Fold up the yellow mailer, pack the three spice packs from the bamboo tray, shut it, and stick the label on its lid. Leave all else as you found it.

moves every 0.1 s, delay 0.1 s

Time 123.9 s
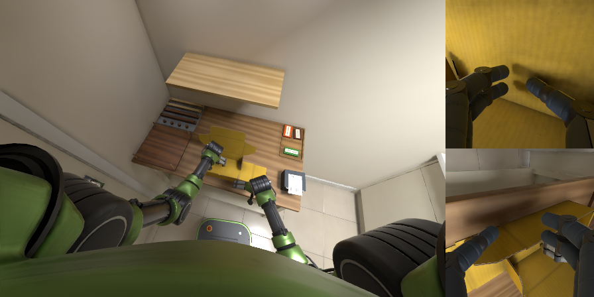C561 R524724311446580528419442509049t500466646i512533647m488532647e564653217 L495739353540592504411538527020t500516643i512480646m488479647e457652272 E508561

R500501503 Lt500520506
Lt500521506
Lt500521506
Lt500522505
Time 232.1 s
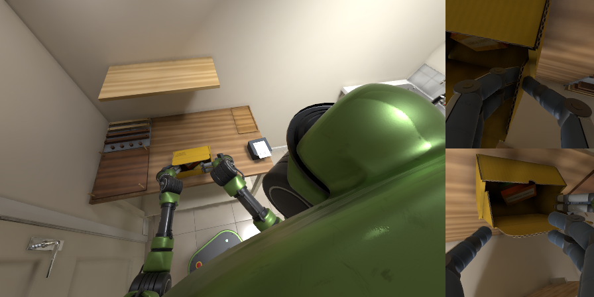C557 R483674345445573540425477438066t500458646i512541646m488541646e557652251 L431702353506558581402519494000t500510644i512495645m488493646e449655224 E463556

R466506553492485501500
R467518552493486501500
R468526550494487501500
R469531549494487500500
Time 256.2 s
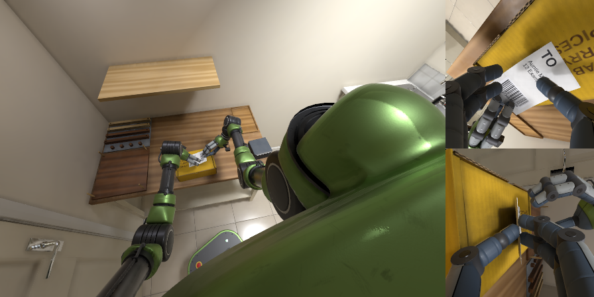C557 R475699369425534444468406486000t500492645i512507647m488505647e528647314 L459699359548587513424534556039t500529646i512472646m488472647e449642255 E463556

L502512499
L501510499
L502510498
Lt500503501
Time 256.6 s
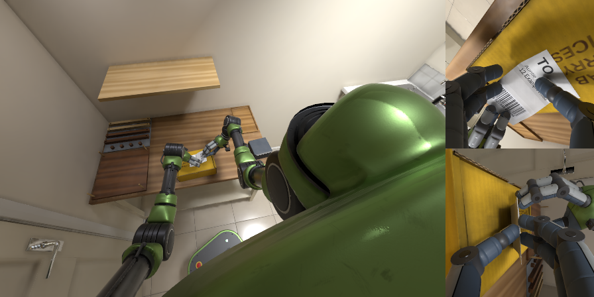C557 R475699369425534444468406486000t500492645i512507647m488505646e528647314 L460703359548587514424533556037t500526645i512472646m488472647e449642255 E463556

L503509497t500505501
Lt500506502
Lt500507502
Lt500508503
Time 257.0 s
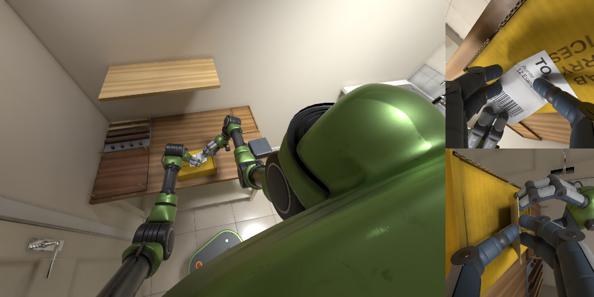C557 R475699369425534444468406486000t500492645i512507647m488505646e528646315 L460704360547587515424532556035t500524644i512472646m488472647e449642256 E463556

Lt500509503
Lt500510503
Lt500511503
Rt500503499i500498499m500498499 Lt500512503
Rt500501500i500499500m500499500 L503510496t500513504
Rt500498500i500502500m500502500 Lt500514504
Rt500497500i500503500m500503500 Lt500515504
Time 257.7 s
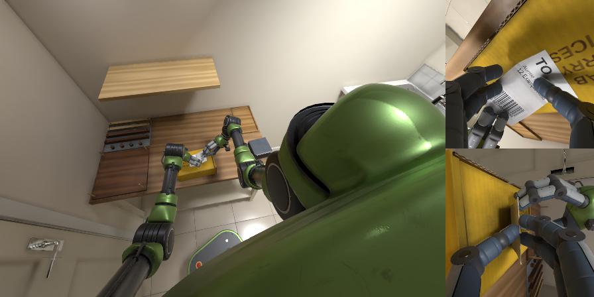C557 R475699370425534444468406486000t500492645i512507647m488505646e528646315 L460704360547587515424532556035t500525644i512472646m488472647e449642256 E463556

R500499499t500495500i500504500m500504500 L503511497
R501498500t500491500i500509500m500510500 Lt500516503
R502497501t500488501m500510500 Lt500517503
R505497501t500489501 Lt500518503
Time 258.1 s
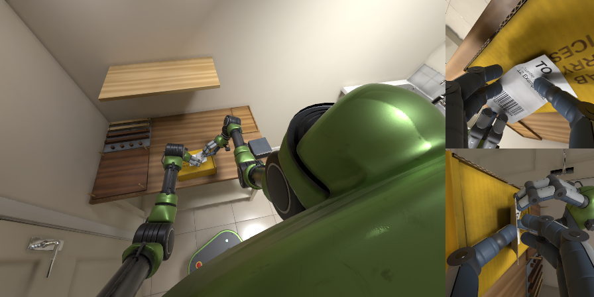C556 R475699370425534444468406486006t500487645i512511647m488509646e528646316 L460704361547587515423532556036t500525645i512472646m488472647e449642257 E463556

R508498502t500491500 Lt500519503
R510499502t500495500
R512499503t500500499 Lt500520503
R513499504t500503499 Lt500521503
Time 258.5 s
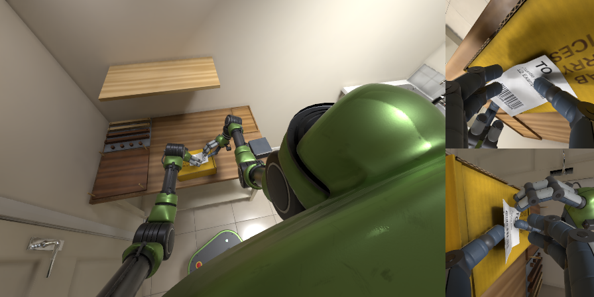C557 R477698370425534444468406486027t500473646i512517647m488517646e529647316 L460704361547587515424532556036t500525645i512472646m488472647e449642257 E463556

R514499505t500506499 Lt500522503
R514500505t500507499 Lt500522503
R515500505t500508498 Lt500523503
R515499505t500508498 Lt500524503
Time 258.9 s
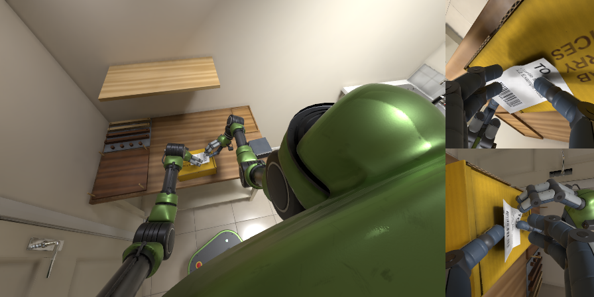C557 R480699371424534444469406486025t500475647i512517647m488517646e530646316 L461703361548587515424532557036t500526645i512472646m488472647e449641257 E463556

R511499504
Rt500503500 Lt500523502
Rt500501500
R499500500
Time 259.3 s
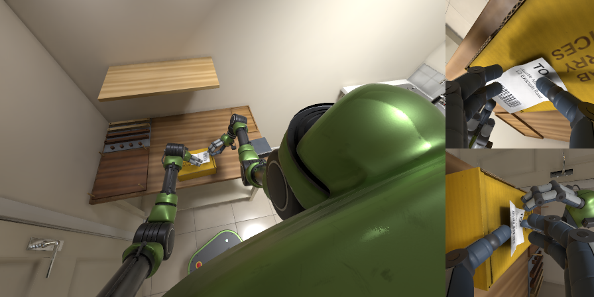C556 R483699372424534444468406486018t500482645i512517647m488517646e530646317 L460703361547587516424531557039t500528646i512472646m488472647e448642257 E463556

hold
Lt500523501
hold
hold
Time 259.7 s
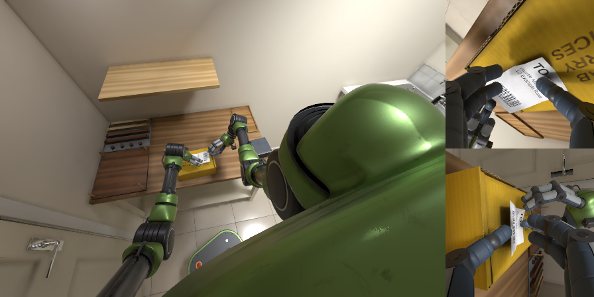C557 R483699372425534444468406486018t500482645i512517647m488517646e530646317 L460703361547587516424531557039t500528646i512472646m488472647e448642257 E463556

R507499505 L498513494
R516497512 L498511494t500523502
R525494518 L499504495
R529491521499500501500 L501496496
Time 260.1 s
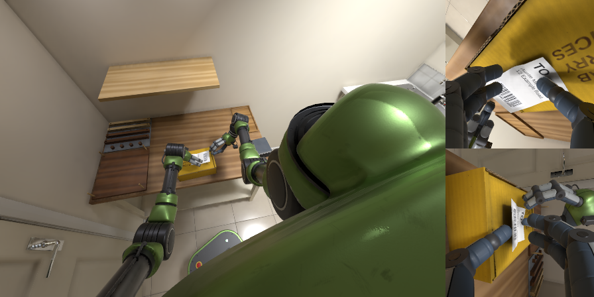C557 R486698375425534444468406486018t500482645i512517647m488517646e531645319 L461703361548587515424532557040t500529645i512472646m488472647e449642257 E463556

R530487520499500502500 L510493501
R528484519499500504500 L520494507
R522485514 L523500509t500510500
R516488509500500503500 L519506506t500501500
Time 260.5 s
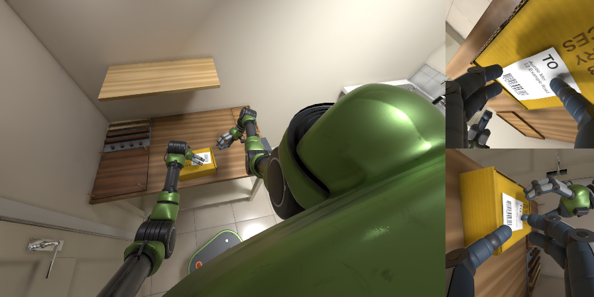C557 R497694381424531444471405487018t500482645i512517647m488517646e536641325 L465701362548587514424533556058t500547647i512472646m488472647e450641257 E463556

R510493504 L511512502t500495500
R504496501 L504517498t500492500
L501517496t500490499
L502515495t500488499
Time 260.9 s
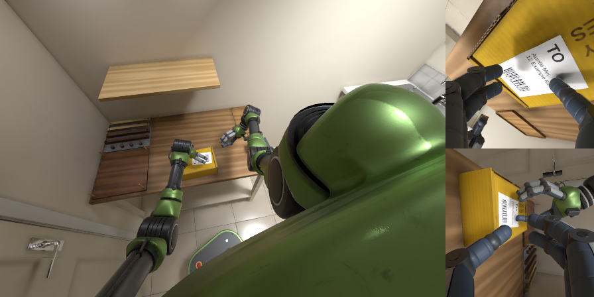C557 R500691383423530444473405487018t500482645i512517647m488517646e537639328 L467702365546587516423530556052t500542646i512472646m488472647e452639260 E463556

L504506495t500488500
L508497495t500489500
L516493497t500493501
L523492500t500494500
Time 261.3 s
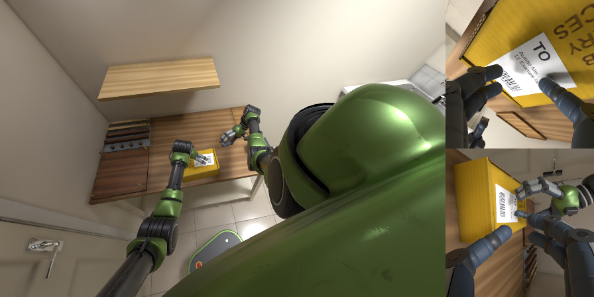C557 R500692383423530444473405487018t500482645i512517647m488517646e537639327 L469702363547587514424532556041t500530645i512472646m488472647e452639259 E463556

L521497501t500499500
L515505500t500501500
L506512499t500502500
L501513499t500502500
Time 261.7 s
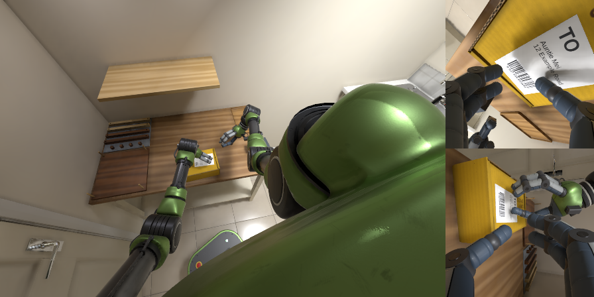C557 R500691383423530444473405487018t500482645i512517647m488517646e537639327 L475702364548587513424533556038t500527646i512472646m488472647e454638261 E463556

L499510498
L500507497t500504501
L501499496t500506502
L504492497t500508502
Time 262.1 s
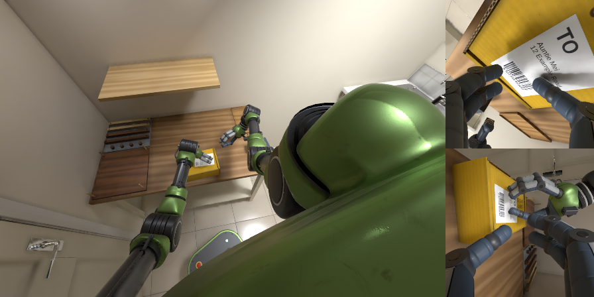C557 R500692383423530444473405487018t500482645i512517647m488517646e537639328 L475703365548587514424533556035t500525644i512472646m488472647e455637261 E463556

L513490499t500508502
L521490501
L521497502t500501500
L516505500t500498499
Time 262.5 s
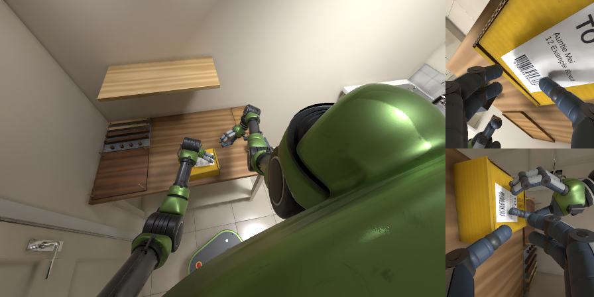C557 R500692383423530444473405487018t500482645i512517647m488517646e537639327 L479701365548587513424534556043t500532646i512472646m488472647e456637261 E463556

L507511499t500497499
L501513498
L498511498
Lt500501501
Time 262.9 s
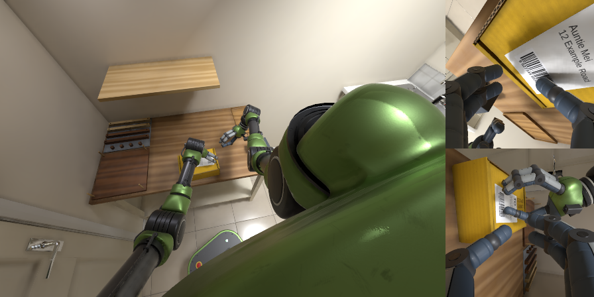C557 R500692383423530444473405487018t500482645i512517647m488517646e537639327 L482703366548587514424533556037t500527644i512472646m488472647e457636263 E463556

Lt500503502
Lt500505502
Lt500506503
Lt500508503
Lt500509503
Lt500510503
L501503495t500510503
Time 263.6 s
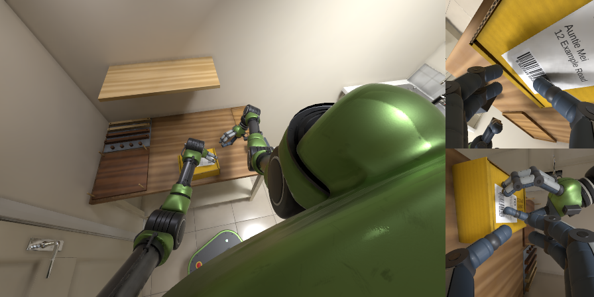C557 R500691383423530444473405487018t500482645i512517647m488517646e537639328 L481703367547587515424532556035t500525644i512472646m488472647e458636264 E463556

L501495495t500511503
L506490494t500511503
L513488494
L517492493
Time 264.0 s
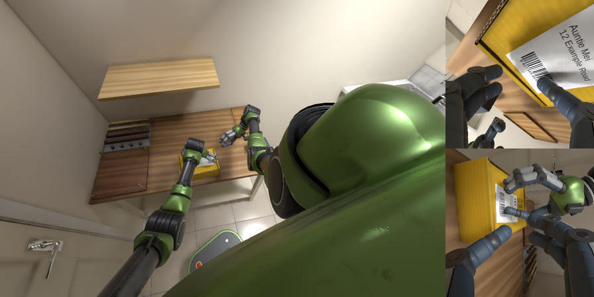C557 R500692383423530444473405487018t500482645i512517647m488517646e537639328 L482702365548587514424533556042t500532647i512472646m488472647e458636262 E463556

L514501494t500496499
L508510495t500494498
L503515497t500494498
L501514497
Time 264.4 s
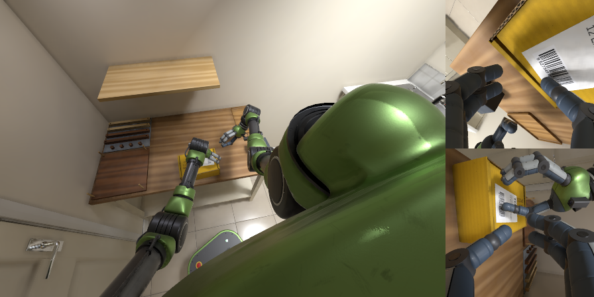C557 R500691383423530444473405487018t500482645i512517647m488517646e537639327 L487702364548587513424533556043t500533647i512472646m488472647e459637262 E463556

Lt500499500
hold
hold
Lt500503501
